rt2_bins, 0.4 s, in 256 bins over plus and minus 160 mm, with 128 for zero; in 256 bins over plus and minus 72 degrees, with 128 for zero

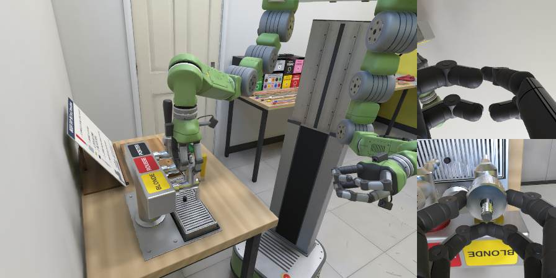R 654 -77 240, 0 0 -100, 33 94 0, 33, tips 18 -24 146, 18 25 146, -18 4 140, -18 -5 140. L 522 282 293, 92 -36 -16, 40 85 35, 0, tips 0 0 147, 18 -11 108, -18 -11 108, -18 11 108. Base. Camera 1010 352 605, -64 -62 -45, -71 70 4

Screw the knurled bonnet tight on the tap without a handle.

0 121 121 128 128 128 58 218 128 128 128 128 128 128 128 128 128 128 128 128 128 128 128 128 128 128 255 128 128 128 128 128 128 128 128 128 128 128 128 128 128 128
